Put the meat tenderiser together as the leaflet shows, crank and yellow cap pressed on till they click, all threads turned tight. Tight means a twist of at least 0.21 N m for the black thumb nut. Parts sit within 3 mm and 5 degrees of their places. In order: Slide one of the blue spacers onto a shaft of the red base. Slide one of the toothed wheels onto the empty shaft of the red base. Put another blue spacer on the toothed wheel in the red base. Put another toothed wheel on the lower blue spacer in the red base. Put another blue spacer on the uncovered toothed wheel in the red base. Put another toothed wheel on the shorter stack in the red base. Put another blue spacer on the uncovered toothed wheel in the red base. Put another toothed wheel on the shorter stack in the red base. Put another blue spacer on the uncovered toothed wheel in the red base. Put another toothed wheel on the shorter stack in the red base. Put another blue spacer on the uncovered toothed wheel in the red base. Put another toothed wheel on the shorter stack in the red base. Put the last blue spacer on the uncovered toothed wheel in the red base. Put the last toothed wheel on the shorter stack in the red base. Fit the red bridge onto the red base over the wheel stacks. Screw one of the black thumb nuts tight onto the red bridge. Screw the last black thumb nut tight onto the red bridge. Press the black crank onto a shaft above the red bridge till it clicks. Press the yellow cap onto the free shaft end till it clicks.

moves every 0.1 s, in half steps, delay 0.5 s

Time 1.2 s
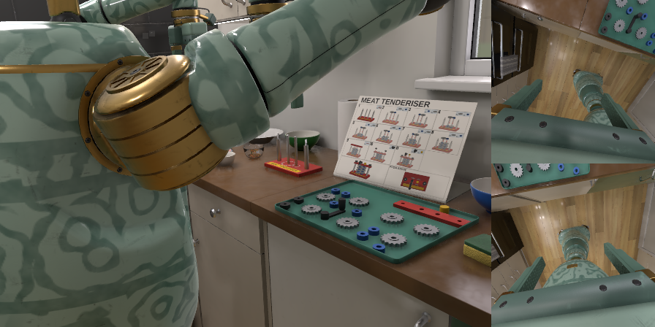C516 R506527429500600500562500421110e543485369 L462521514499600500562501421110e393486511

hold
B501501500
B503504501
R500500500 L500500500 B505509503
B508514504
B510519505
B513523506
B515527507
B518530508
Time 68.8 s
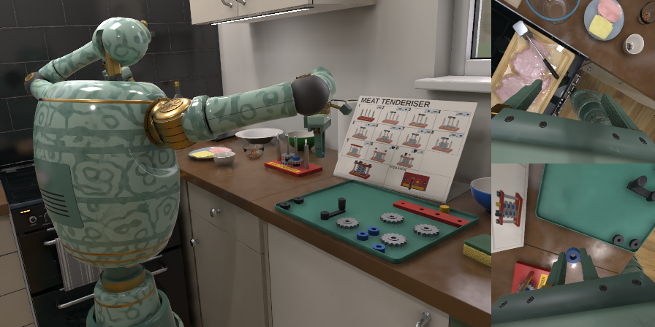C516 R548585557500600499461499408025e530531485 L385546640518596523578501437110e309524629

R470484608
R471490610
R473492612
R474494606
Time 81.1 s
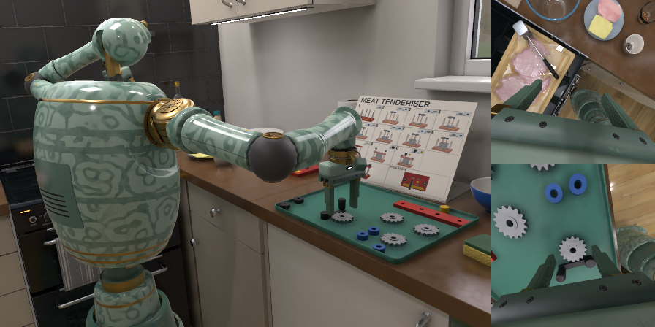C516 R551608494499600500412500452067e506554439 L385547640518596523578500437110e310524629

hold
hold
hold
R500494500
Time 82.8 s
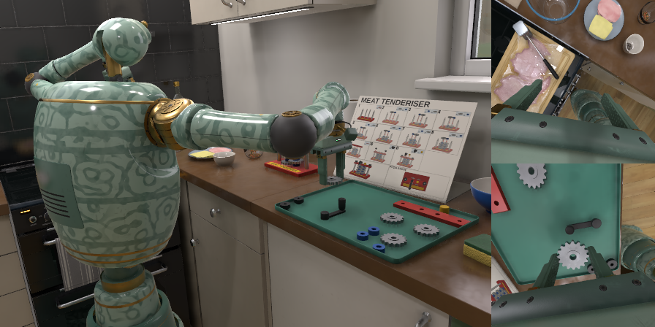C516 R549593517500600500420500440054e518545452 L385546640518596523578501437110e310524629

R487476608502484500500e513468597
R488476606502482500500e508472604
R488476606502482500500
R486476606502484500500
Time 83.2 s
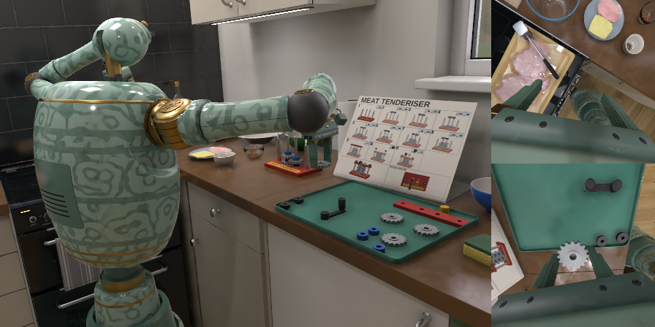C516 R546588540500600500428500430054e527537471 L385546640518596523578501437110e310524629

R487476608502484500500
R489480610502482500500
R489486610502482500500
R489488608502482500500
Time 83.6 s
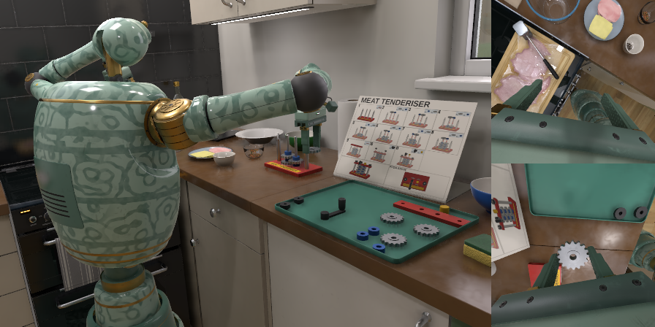C516 R543582563500600500438500422054e531529493 L385546640518596523578501437110e310524629

R488492604502484498500
R491504582502486498500
R494516555502490498500
R501512526
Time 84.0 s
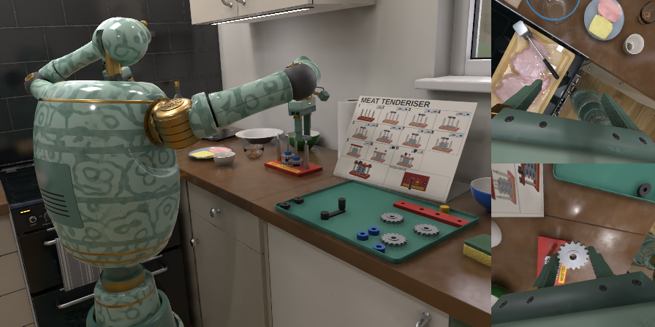C516 R540578586499600500448499414054e527525516 L385547640518596523578501437110e309524629

R503504506
hold
hold
R502502500
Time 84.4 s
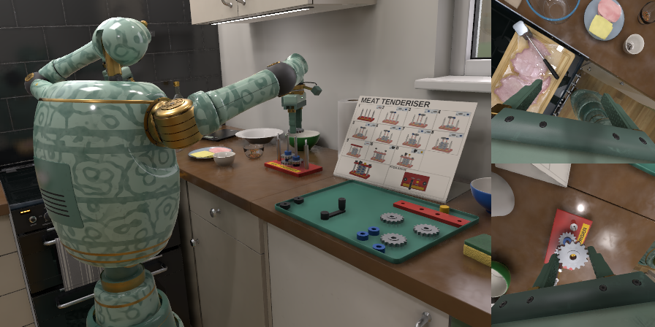C516 R537577608499600500459499409054e517526539 L385547640518596523578501437110e310524629

R502508500
R502516498
R500522498
R498530498
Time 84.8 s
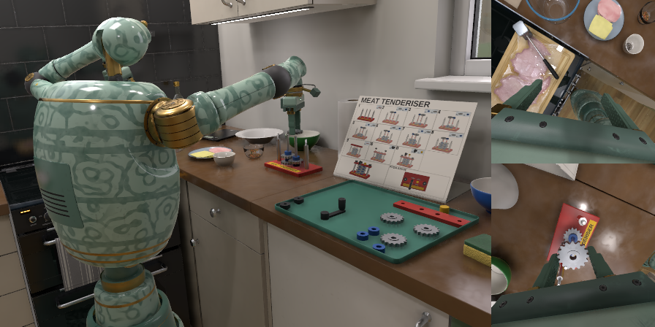C516 R537578611499600500461500408054e515527542 L385546640518596523578501437110e309524629

R500540500
R500552500
R500560498
R498552498
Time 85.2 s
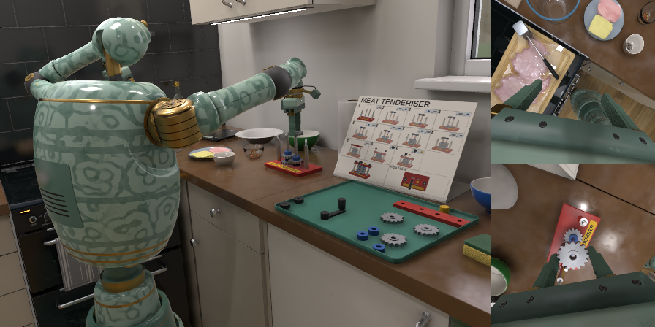C516 R537580611499600500461500408054e516528542 L385547640518596523578500437110e309524629

R498538500
R500524500
R500514498
R500506498500498500500
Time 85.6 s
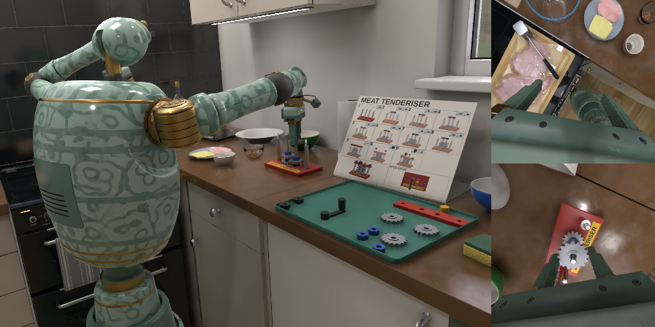C516 R537589611500600500461500408054e517533542 L385547640518596523578500437110e309524629

hold
hold
R500498500500500500510
hold
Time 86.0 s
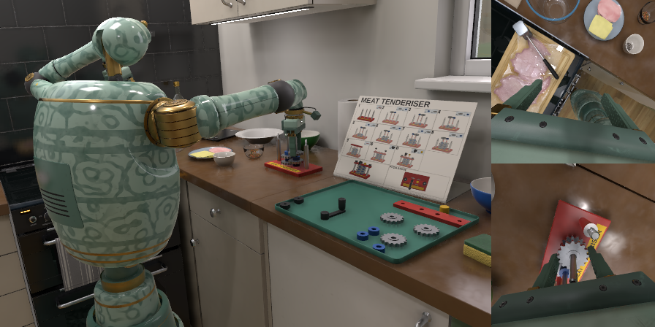C516 R537598611499600500461500408054e518538542 L385547640518596523578500437110e309524629

R498494498
R498464498
R500432498500502500500
R501410490
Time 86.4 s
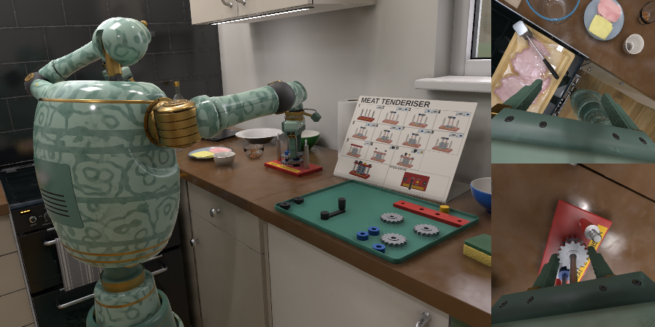C516 R537599611499600500461500408054e518539542 L385547640518596523578500437110e309524629

R503408473500506500500
R509436441500516500500
R514470410500526500500
R516494393500530502500
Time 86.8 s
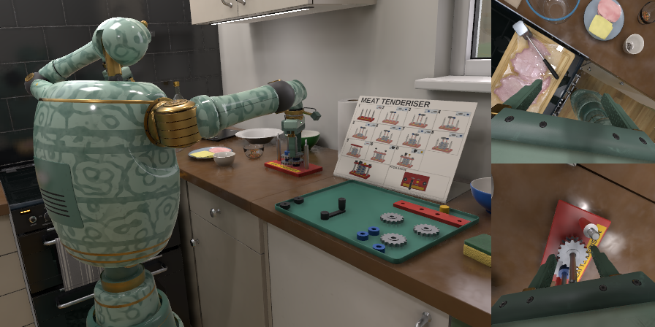C516 R537596611499600500461500408064e518537542 L385547640518596523578500437110e309524629

R515500389500530502474
R515508389498530500500
R513514392498530500500
R513520392498530502500
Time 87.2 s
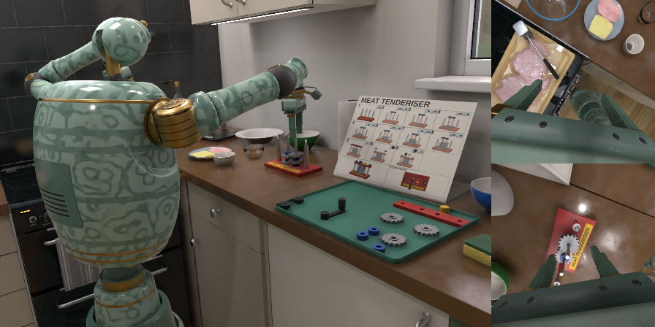C516 R538579605500600501456501410064e520527535 L385547640518596523578500437110e309524629

R515522391498530502500
R515524391498530500500
R513524392498532500500
R513522392498532500500
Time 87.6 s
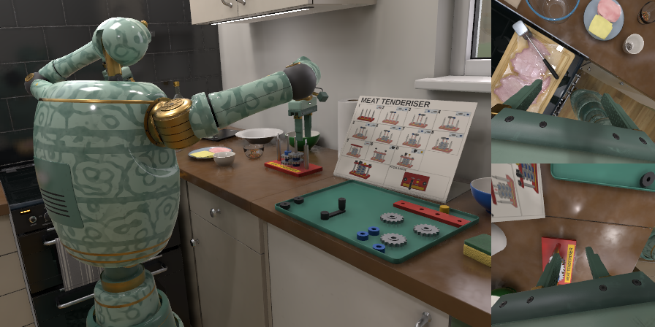C516 R541579582500600501437501422038e529526511 L385547640518596523578500437110e309524629

R514522394498530500500
R515524391498530500500
R515522391500530500500
R513522392500530500500
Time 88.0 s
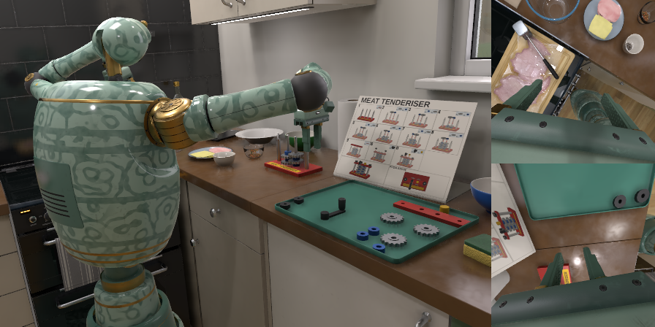C516 R544583560499600501422500438038e530530488 L385547640518596523578500437110e309524629

R513522392498530500500
R513522392498530500500
R516522393498530500500
R516522393498530500500
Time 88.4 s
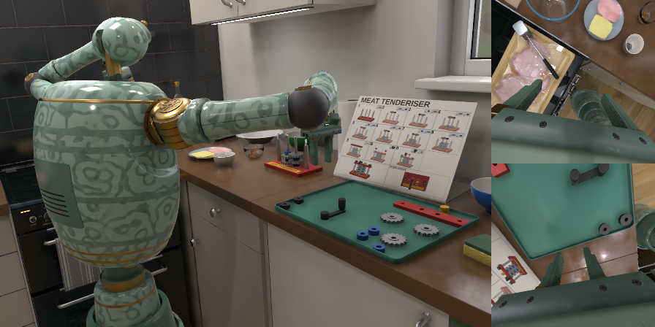C516 R547588537500600501410500457038e526537468 L385547640518596523578500437110e309524629

R515524391498532500500
R515522391498532500500e448534456
R513522392498530500500
R514522394498530498500
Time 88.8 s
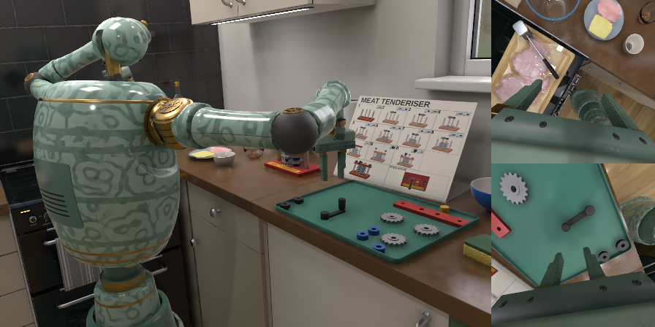C516 R550593514500600502402500478038e517546450 L385547640518596523578500437110e309524629

R514526398496528498500
R511536422498524500500
R508542449498518500500
R505528475498510500500e490518497
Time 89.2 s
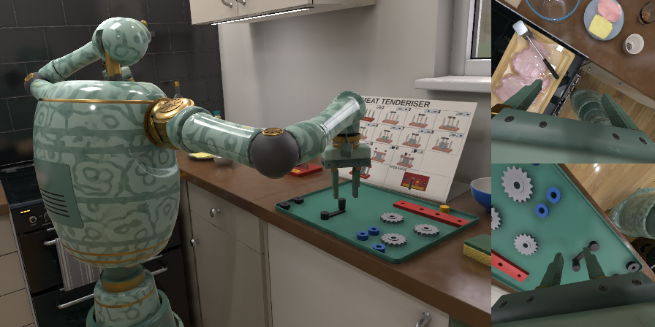C516 R554598491499600501400499502038e505553438 L385546640518596523578500437110e309524629

R501510492e498510500
hold
hold
hold
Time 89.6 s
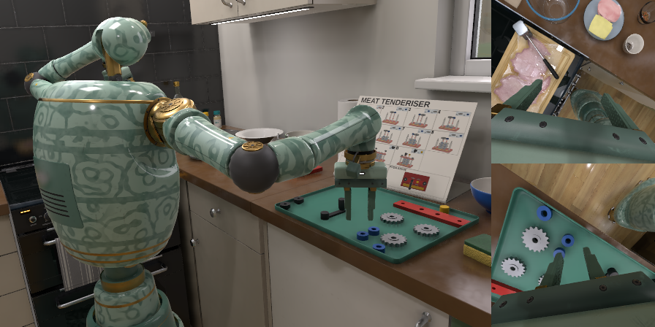C516 R556604471499600501402499522038e496557432 L385546639518596523578500437110e309524629

hold
R500512500
R500522500
R502520500
